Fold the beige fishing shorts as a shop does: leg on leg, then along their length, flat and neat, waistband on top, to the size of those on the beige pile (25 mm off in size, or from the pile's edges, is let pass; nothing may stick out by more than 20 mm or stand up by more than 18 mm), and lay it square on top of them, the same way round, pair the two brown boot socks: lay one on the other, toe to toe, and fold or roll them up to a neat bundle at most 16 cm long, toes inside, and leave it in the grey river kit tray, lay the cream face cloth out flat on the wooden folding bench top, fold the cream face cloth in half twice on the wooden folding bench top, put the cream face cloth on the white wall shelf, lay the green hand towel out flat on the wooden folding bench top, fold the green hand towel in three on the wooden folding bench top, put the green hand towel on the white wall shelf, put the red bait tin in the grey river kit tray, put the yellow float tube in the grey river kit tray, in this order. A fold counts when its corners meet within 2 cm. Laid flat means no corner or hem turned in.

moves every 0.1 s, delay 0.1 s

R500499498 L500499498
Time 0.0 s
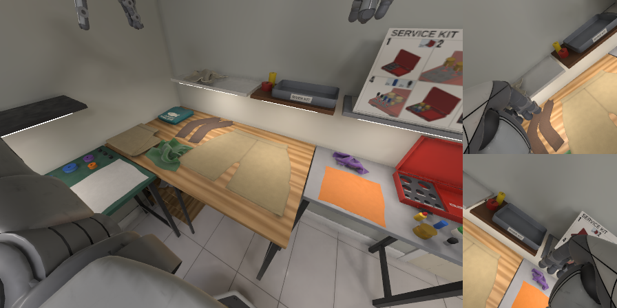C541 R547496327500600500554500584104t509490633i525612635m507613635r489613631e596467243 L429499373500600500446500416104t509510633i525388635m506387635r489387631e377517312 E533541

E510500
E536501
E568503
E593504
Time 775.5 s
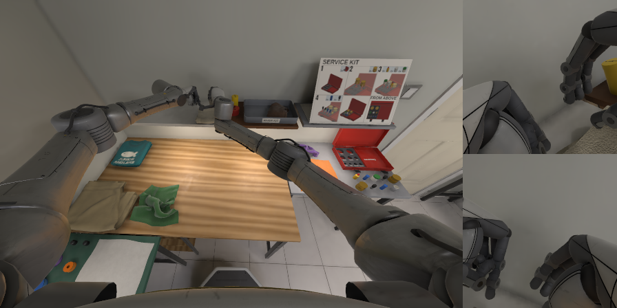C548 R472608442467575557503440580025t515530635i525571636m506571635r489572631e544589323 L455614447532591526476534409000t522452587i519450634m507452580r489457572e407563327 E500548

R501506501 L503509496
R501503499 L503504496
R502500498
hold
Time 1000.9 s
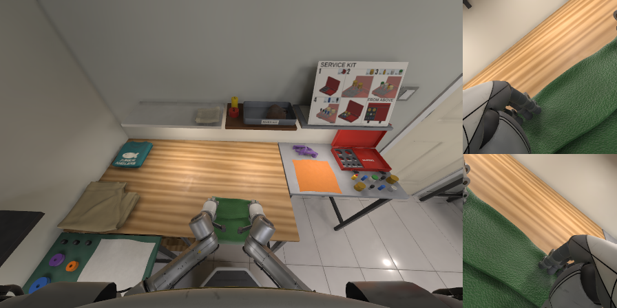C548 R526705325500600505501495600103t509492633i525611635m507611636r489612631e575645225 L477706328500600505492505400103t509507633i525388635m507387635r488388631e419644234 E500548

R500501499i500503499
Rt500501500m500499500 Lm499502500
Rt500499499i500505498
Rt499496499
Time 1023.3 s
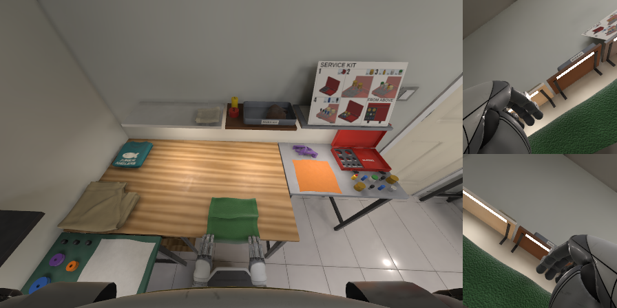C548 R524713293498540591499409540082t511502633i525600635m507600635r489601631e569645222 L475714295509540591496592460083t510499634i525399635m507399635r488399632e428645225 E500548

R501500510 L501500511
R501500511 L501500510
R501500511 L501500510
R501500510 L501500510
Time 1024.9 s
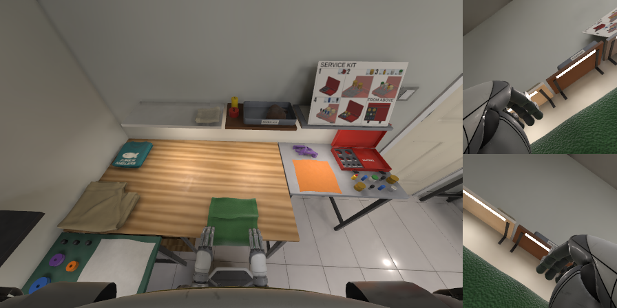C548 R525709300498541591499409541082t511502633i525600635m507600635r489601631e574644222 L475710302509541591496591459083t510499634i525399635m507399635r488399632e423645228 E500548

R500494497 L499494497
R500495497 L500494497
R500497498 L500496498
hold
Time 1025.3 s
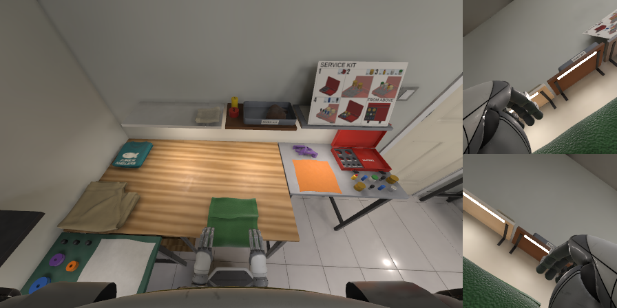C548 R525707299498541591499409541082t511502633i525600635m507600635r489601631e576644220 L475708301509541591496591459083t510499634i525399635m507399635r488399632e421644226 E500548

hold
R500503500 L500503500
R500506501 L500507501
R500507502 L500508502
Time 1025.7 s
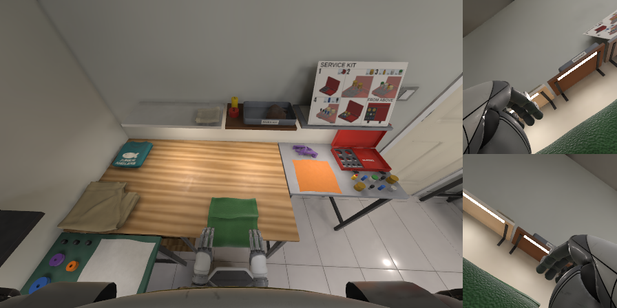C548 R525707299498541591499409541082t511502633i525600635m507600635r489601631e576644221 L475708301509541591496591460083t510499634i525399635m507399635r488399632e421644226 E500548

R500508502 L500508502
R500508501 L501508502
R500507502 L500507502
R501506502 L500506502
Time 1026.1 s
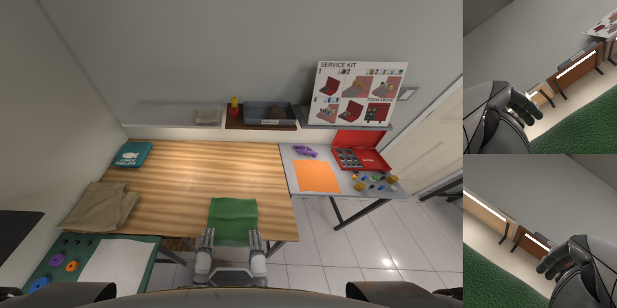C548 R525711299497540591499408540082t511502633i525600635m507600635r489601631e572645224 L475712302509540591496592460083t510499634i525399635m507399635r488399632e425645229 E500548

R501506502 L501506502
R500507502 L501507502
R500506503 L500507503
R500504505 L500504504
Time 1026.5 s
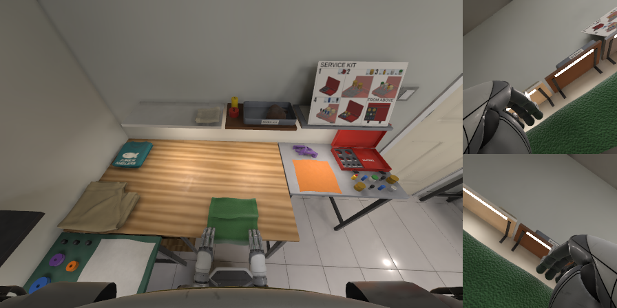C548 R525714300497540591499409540082t511502633i525600635m507600635r489601631e569646227 L475715303509540591496592460083t510499634i525399635m507399635r488399632e428646231 E500548

R501502505 L501501505
R501501506 L501500506
R501500506 L500501506
R500500506 L500501506
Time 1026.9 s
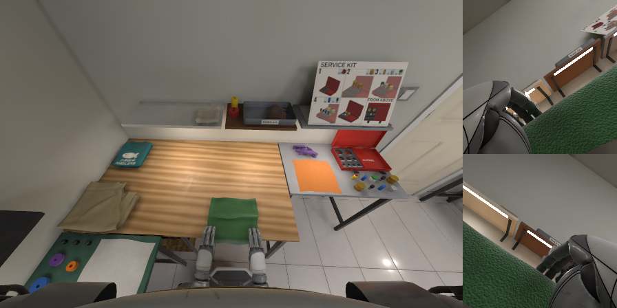C548 R526715303498540591499409540082t511502633i525600635m507600635r489601631e568646229 L475716305509540591496591460083t510499634i525399635m507399635r488399632e430646234 E500548

R500500505 L501500505
R500498503 L501497503
R500495500 L500495500
R500494498 L500494498
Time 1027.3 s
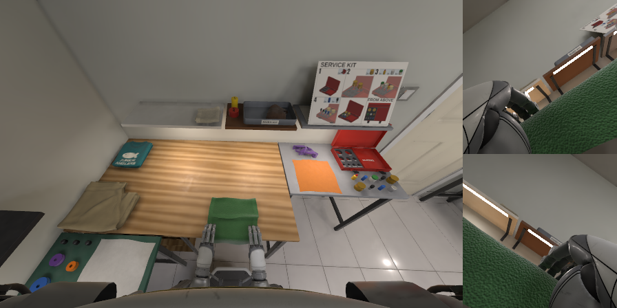C548 R525715305498541591499409541082t511502633i525600635m507600635r489601631e568646230 L475716307509541591496591460083t510499634i525399635m507399635r488399632e431646235 E500548

R500494498 L500494498
R500496497 L499496496
R500497495 L500497494
R500498493 L500498494
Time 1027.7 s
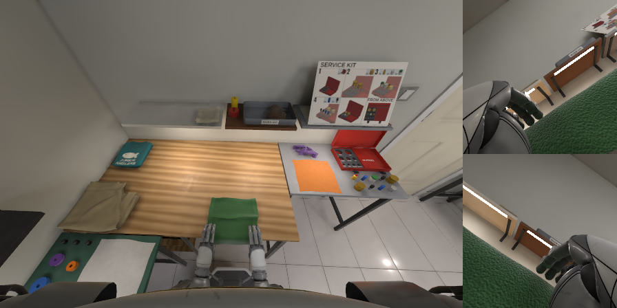C548 R525713304498541591499409541082t511502633i525600635m507600635r489601631e571646228 L475714307509541591496591459083t510499634i525399635m507399635r488399632e427646233 E500548

R500498493 L500498494
R499497493 L499497493
R499497493 L499497493
R499496493 L499497494
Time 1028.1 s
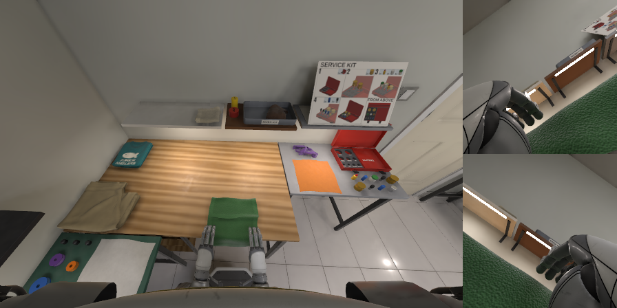C548 R525712302498541591499409541082t511502633i525600635m507600635r489601631e572645226 L475713304509541591496591460083t510499634i525399635m507399635r488399632e426645231 E500548

R500496494 L500496494
R500496494 L500496494
R500496495 L500496495
R500496495 L499496495
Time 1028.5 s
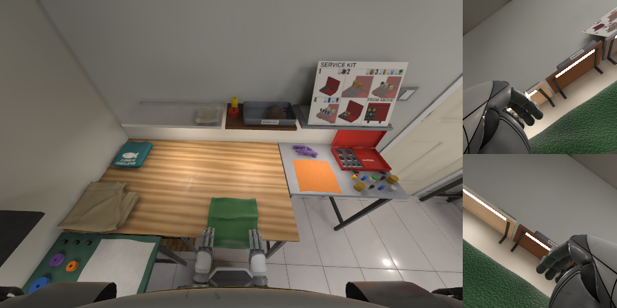C548 R525711300498541591499409541082t511502633i525600635m507600635r489601631e573645224 L475712302509541591496591459083t510499634i525399635m507399635r488399632e425645229 E500548

R500496495 L499496495
R499495495 L500495495
R499495495 L500495495
R500495496 L500495495
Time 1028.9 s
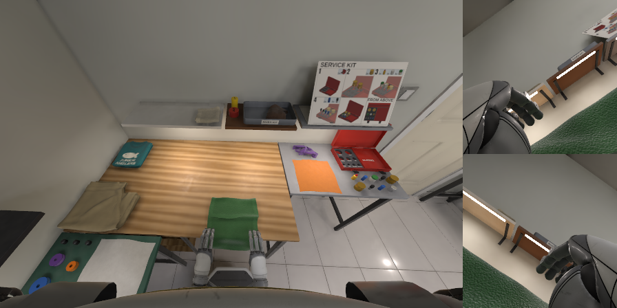C548 R525709298498541591499409541082t511502633i525600635m507600635r489601631e574644222 L475710300509541591496591459083t510499634i525399635m507399635r488399632e423644227 E500548

R500495496 L500495496
R500497497 L500496497
hold
hold
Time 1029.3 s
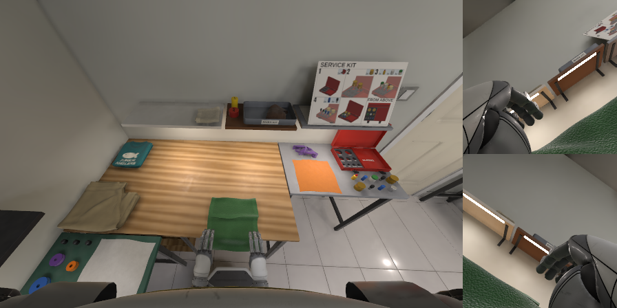C548 R525707296498541591499409541082t511502633i525600635m507600635r489601631e576644220 L475708299509541591496591460083t510499634i525399635m507399635r488399632e421644225 E500548

L500500500
Rt501504500i500498500m500498500r500499500 Li500503500m500502500r500501500
R500499498t501507501i500494500m500495500r500495500 L500499498t501496500i500506500m500505500r500504500
R500499496 L500498496
R500499495t501506500i500494500m500495500r500495500 L499498495i500506500m500505500r500505500
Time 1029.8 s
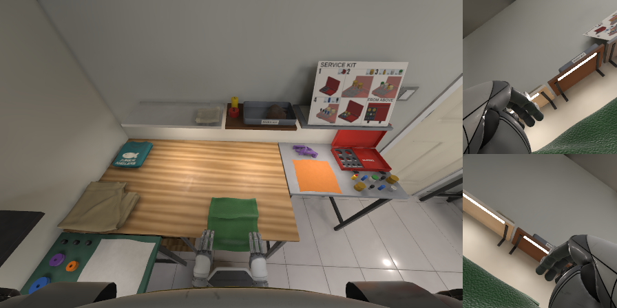C548 R525707296498541591499409541074t511507634i525596635m507597635r489598631e576644220 L475708298509541591496591460078t511497634i525403635m507403635r489402632e421644225 E500548

R500499495i500495500m500495500r500495500 L499498495t501496500i500506500m500505500r500505500
R500499495i500495500m500495500r500495500 L500497496t501496500i500506500m500505500r500505500
R500498495t501504500i500495500m500495500r500495500 L500497497t501496500i500505500m500505500r500505500
R500497496t501505500i500495500m500495500r500495500 L500497497t501496500i500505500m500505500r500505500
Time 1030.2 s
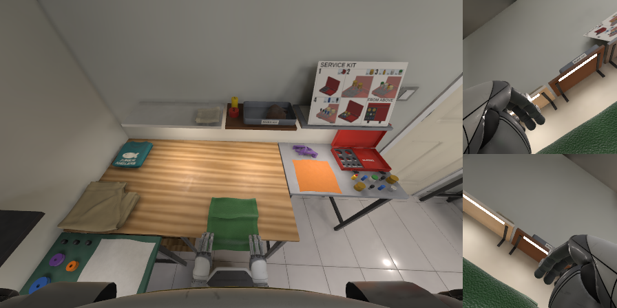C548 R525707294498541591499409541063t512511634i525590635m507591635r489592631e576644219 L475707296509541591496591460066t512492634i525411635m507409635r489408631e420644223 E500548

R500497496i500495500m500495500r500495500 L500497496t501496500i500505500m500505500r500505500
R500498497t501504500i500495500m500495500r500495500 L500497497t501496500i500505500m500505500r500505500e498499493
R500498497499500500500t501504500i500495500m500495500r500495500 L499498498499500500500t501495500i500505500m500505500r500505500e498499493
Ri500495500m500495500r500495500 L500498498t501495500i500505500m500505500r500505500
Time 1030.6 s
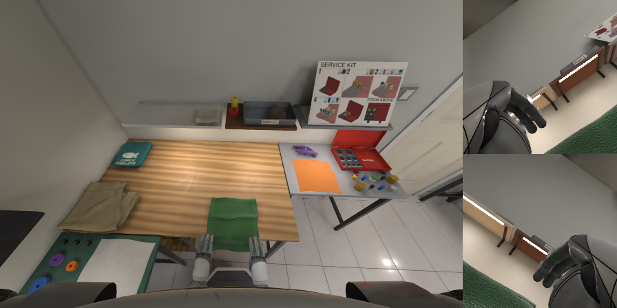C548 R525706293498541591499409541051t513517634i525583635m507585636r489586631e577643217 L475706295509541591496591459056t512488634i524417635m507415635r489414632e419643221 E500548

R500498498t501503500i500495500m500495500r500495500 L500498498t501495500i500505500m500505500r500505500
R500499498t500503501i500495500m500495500r500495500 L500498498t501496500i500504500m500505500r500505500
R500499498499500500500t500503501i500495500m500495500r500495500 L499498498499500500500t501496500i500504500m500505500r500505500
R500500498t501504500i500495500m500495500r500495500 L499500498t501496500i500504500m500505500r500505500
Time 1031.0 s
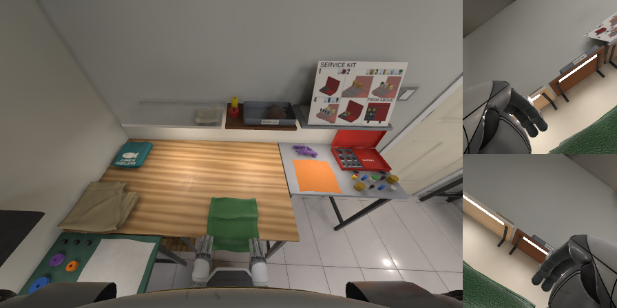C548 R525706292498542591499409542041t514521634i525577635m507578636r489579631e578643216 L474706295509542590496591458044t513482634i524423635m507421635r489420632e418643220 E500548

R500501498t501505500i500495500m500495500r500495500 L500501498t501496500i500504500m500505500r500505500
Rt501505500i500495500m500495500r500495500 L501501498t501496500i500504500m500505500r500506500
R500502499499500500500t501505500i500495500m500495500r500495500 L501502499499500500500t501496500i500504500m500505500r500506500
R500502499t501505500i500495500m500495500r500495500 L500502499t501496500i500504500m500505500r500506500
